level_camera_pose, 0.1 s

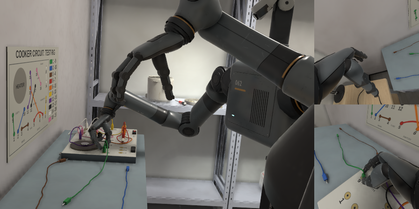R -191 411 1267, 33 88 -33, -84 12 -53, 6, tips 15 31 123, 25 62 125, 6 44 70, -13 41 62. L -20 95 665, 0 100 0, 93 0 36, 96, tips 17 13 122, 29 -106 123, 6 -107 125, -18 -107 121. Base. Camera 468, 1 17 99, 100 -8 0
R452603567533588467416512447006t500500500i500500500m500500500r500500500 L495524416500600500593500536096t500500500i500500500m500500500r500500500 B500500500

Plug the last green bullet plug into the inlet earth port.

R451596565532588466414512450006t501499500m500500504r500499503
